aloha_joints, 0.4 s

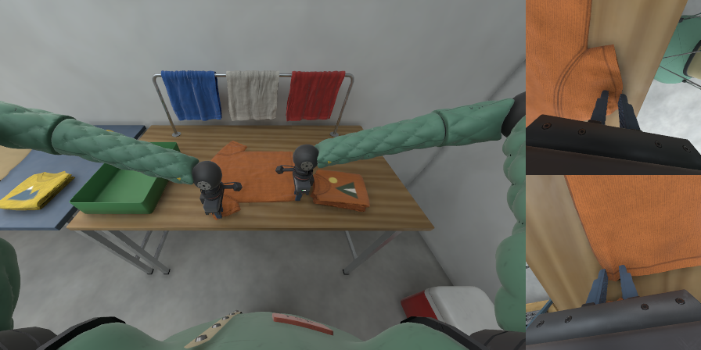R joints 97 44 -119 126 -101 67 -7, 586 -145 14, 0 0 -100, 100 1 0, 22. L joints 100 47 -125 136 -106 66 0, 503 167 14, 0 0 -100, -100 -1 0, 19. Torso joints 645. Base. Head 0 46. Camera 141 0 605, 69 0 -72, 0 -100 0
[1.744, 0.822, -2.187, 2.367, -1.859, 1.149, 0.006, 0.17, 1.693, 0.764, -2.083, 2.191, -1.768, 1.174, -0.130, 0.20, 0.645, 0.000, 0.000, 0.000, 0.000, 0.803]

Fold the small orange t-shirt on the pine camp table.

[1.742, 0.821, -2.185, 2.351, -1.849, 1.146, -0.011, 0.08, 1.690, 0.761, -2.081, 2.176, -1.763, 1.173, -0.145, 0.09, 0.644, 0.000, 0.000, 0.000, 0.000, 0.802]
